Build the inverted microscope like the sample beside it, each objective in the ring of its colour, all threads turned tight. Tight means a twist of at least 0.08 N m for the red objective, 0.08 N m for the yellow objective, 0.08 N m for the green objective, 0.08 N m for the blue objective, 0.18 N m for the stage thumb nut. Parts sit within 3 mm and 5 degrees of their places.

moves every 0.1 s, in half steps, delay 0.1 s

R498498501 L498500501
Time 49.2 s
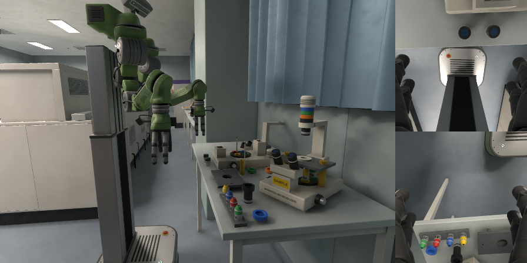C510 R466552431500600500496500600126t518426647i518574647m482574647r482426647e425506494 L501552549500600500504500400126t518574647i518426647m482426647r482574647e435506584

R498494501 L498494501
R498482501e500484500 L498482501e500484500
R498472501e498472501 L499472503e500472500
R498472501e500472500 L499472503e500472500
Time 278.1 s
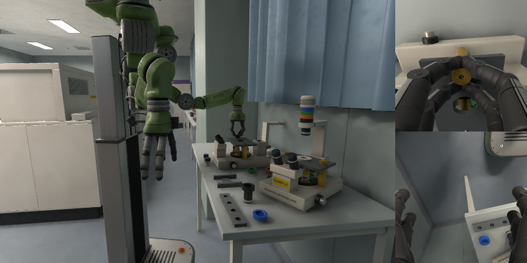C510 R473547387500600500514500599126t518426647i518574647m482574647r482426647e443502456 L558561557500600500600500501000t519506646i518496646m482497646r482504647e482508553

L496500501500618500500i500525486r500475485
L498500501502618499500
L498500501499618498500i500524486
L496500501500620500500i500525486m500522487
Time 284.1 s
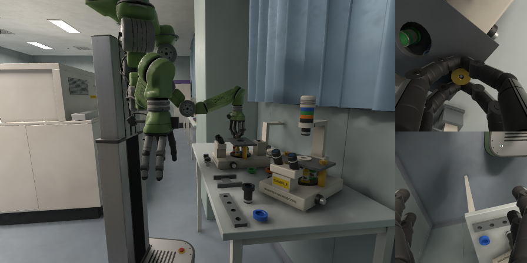C510 R473547387500600500514500599126t518426647i518574647m482574647r482426647e443502456 L558562557500600500444500583000t519504646i518494646m482495646r482505646e483518553

L498498501499618498500
L498498501499618498500
L498498501500618500500
L498498501502618499500
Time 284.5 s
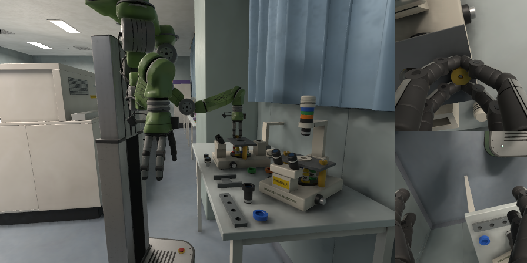C510 R473547387500600500514500599126t518426647i518574647m482574647r482426647e443502456 L558562557500600499527501596000t519504646i518494647m482495646r482505646e483516553

L497498499500618500500
L498498501500620500500
L496498501499620498500
L496498501499618498500
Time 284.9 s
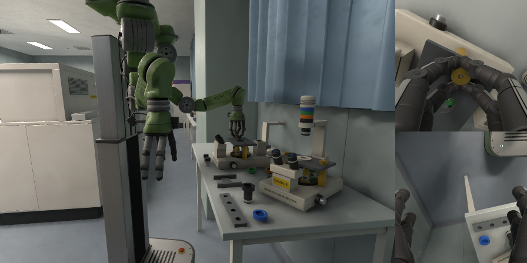C510 R473547387500600500514500599126t518426647i518574647m482574647r482426647e443502456 L558562557499600500591501542000t519504646i518494647m482495646r482505647e482513553

L496498501500618500500
L498498501500618500500
L496498501499618498500
L496498501499618498500
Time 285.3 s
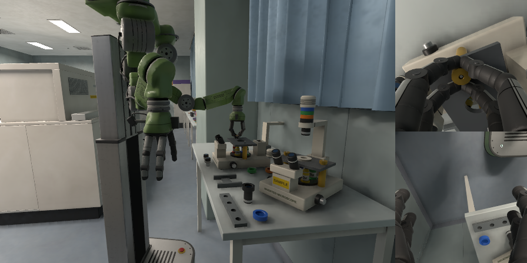C510 R473547387500600500514500599126t518426647i518574647m482574647r482426647e443502456 L558562557500600500591500459000t519504646i518494647m482495646r482505647e482510553

L496498501500618500500
L498498501502618499500
L498498501499618498500
L497498499500610500500
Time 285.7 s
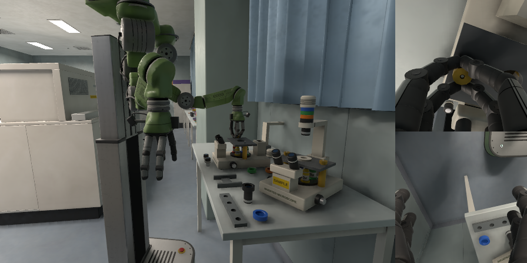C510 R473547387500600500514500599126t518426647i518574647m482574647r482426647e443502456 L558562557500600500529500404000t519504646i518494647m482495646r482505647e481507553

L497500499500572500500
hold
hold
L496498501500500500500
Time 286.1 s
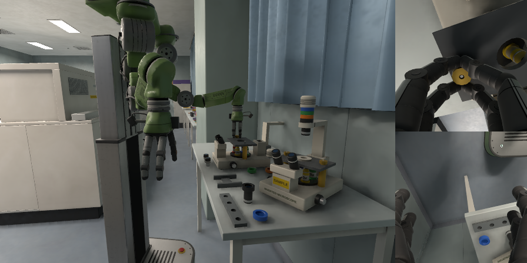C510 R473547387500600500514500599126t518426647i518574647m482574647r482426647e443502456 L558562557500600500476500403000t519504646i518494647m482495646r482505647e481505553

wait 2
L498488501t499485492r500476486
L498480501500492500500t499491494i500518490m500516491r500483490
L498482501500452500500t499502498i500503497m500502497r500497497
L497490499500406500500t500509500i500493500m500492500r500508500
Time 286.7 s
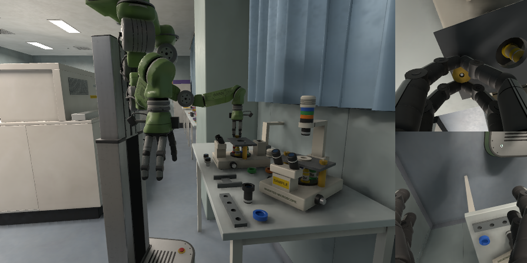C510 R473547387500600500514500599126t518426647i518574647m482574647r482426647e443502456 L558560557500600500478500403000t519504646i518494646m482495646r482505646e481504553

L497498499500384500500t500508501i500491501m500492501r500509501
L498500501500380500500m500493501
L498500501500380500500
L498498501500380500500
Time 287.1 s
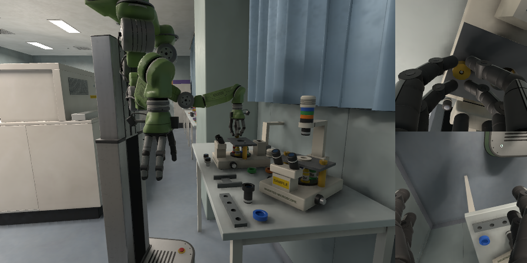C510 R473547387500600500514500599126t518426647i518574647m482574647r482426647e443502456 L558559557500600500541500409008t518513646i518488646m482488646r482512646e482507553

L499498503500380500500
L498498501500378500500
L498498501500380500500
L498500501500380500500
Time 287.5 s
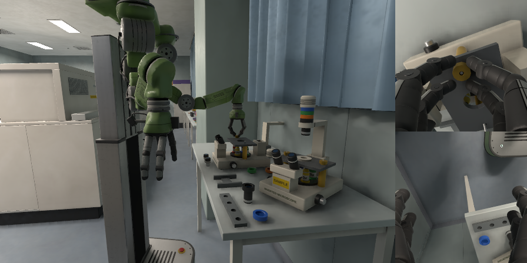C510 R473547387500600500514500599126t518426647i518574647m482574647r482426647e443502456 L558559557500600500599500484012t518514646i518486647m482486646r482514647e482511553

L498500501500380500500
L498500501500380500500
L500498500500380500500
L498498501498380501500
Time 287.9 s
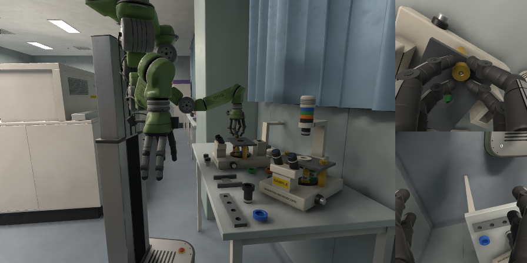C510 R473547387500600500514500599126t518426647i518574647m482574647r482426647e443502456 L558559557500600500576500565012t518514646i518486647m482486646r482514647e483514553

L498498501498380501500
L498500501500380500500
L498500501500380500500
L498498501500380500500
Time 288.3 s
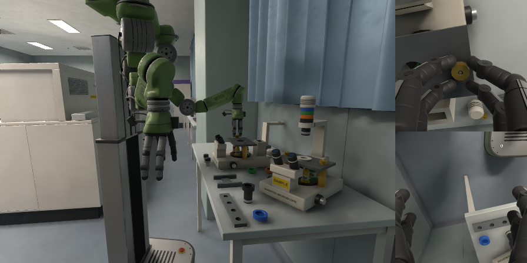C510 R473547387500600500514500599126t518426647i518574647m482574647r482426647e443502456 L558559557500600500498500600012t518514646i518486647m482486646r482514647e483517553

L498498501500380500500
L498500501500380500500
L498500501498378501500
L498498501498378501500
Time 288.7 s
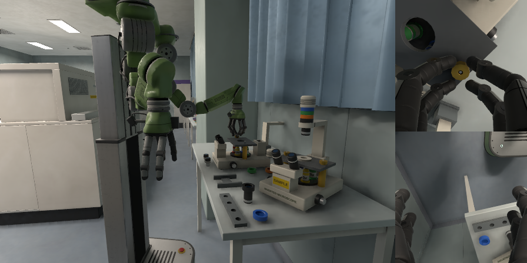C510 R473547387500600500514500599126t518426647i518574647m482574647r482426647e443502456 L558559557500600500430500571012t518514646i518486647m482486646r482514647e484520553

L498498501500380500500
L498498501500380500500
L498500501500380500500
L498500501500388500500
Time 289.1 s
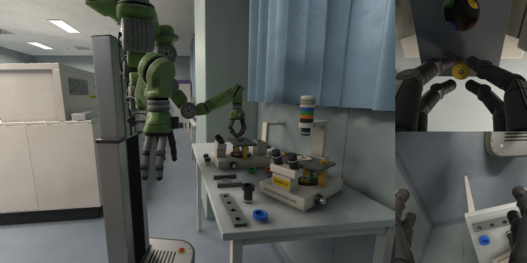C510 R473547387500600500514500599126t518426647i518574647m482574647r482426647e443502456 L558559557500600500402500480012t518514646i518486647m482486646r482514647e485522553

L498498501500428500500
hold
hold
hold
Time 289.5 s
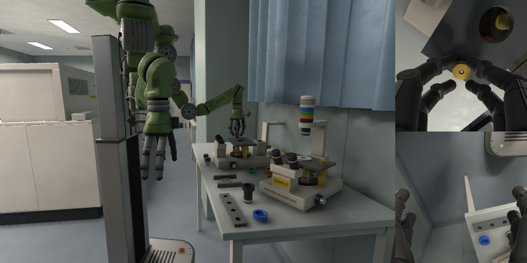C510 R473547387500600500514500599126t518426647i518574647m482574647r482426647e443502456 L558559557500600500426500432012t518514646i518486647m482486646r482514647e486523553

L498504501t500495500i500505500m500505500r500494500
L498510501
L498512501t500495500i500506500r500494500
L498510501t500501500i500506500m500505500r500494500
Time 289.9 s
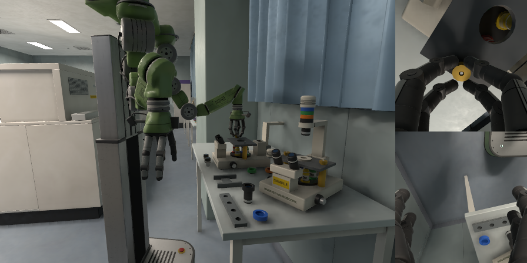C510 R473547387500600500514500599126t518426647i518574647m482574647r482426647e443502456 L558560557500600500426500433004t518510647i518490647m482490647r482510647e485523553

L498506501500510500500t500501500i500506500m500505500
L496504501500528500500i500501499m500505500
L496502501500564500500t500494498i500508496m500506497r500492496
L498500501500598500500t500488495i500516491m500514492r500483491
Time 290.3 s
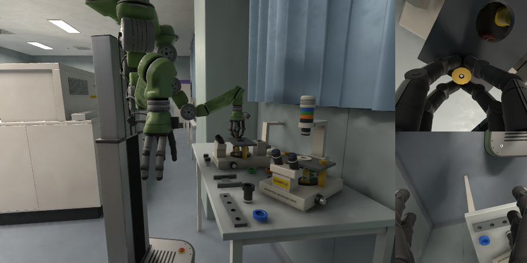C510 R473547387500600500514500599126t518426647i518574647m482574647r482426647e443502456 L558561557500600500417500444002t519510647i518492647m482493647r482507648e485523553

L498498501500614500500t500483492i500524487m500521487r500476486
L499498503499618498500t500486493i500522488m500522487r500476486
L499498503499618498500r500476486
L499498503500618500500
